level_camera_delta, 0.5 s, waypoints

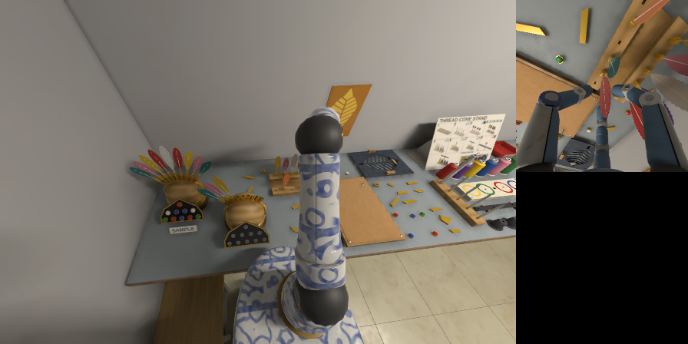R 263 613 555, 1 100 0, -11 0 99, 33, tips 0 -25 146, 21 13 147, -21 12 147. Base. Camera 1609, 0 74 67, 100 0 0

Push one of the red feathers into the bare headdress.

R500501500500500500488t500506500i496497500m505497500 B500500500
